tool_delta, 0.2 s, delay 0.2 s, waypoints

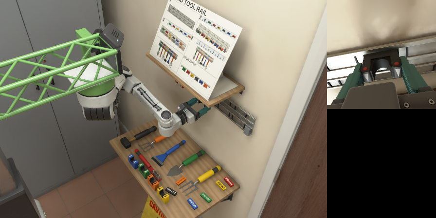R 192 978 1110, 80 -15 58, -59 0 81, 69. Base. Camera 1375, 0 68 74, 100 0 0

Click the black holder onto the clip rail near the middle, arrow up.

R501501508502502499491 B500500500
